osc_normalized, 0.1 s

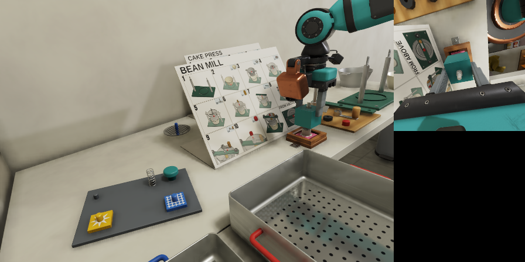R 378 -265 99, 0 0 -100, -51 86 0, 52. Camera 712 349 343, 0 -92 -40, -99 5 -11

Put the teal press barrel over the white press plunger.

[0.000, 0.001, -0.014, 0.000, 0.000, 0.000, 0.25]
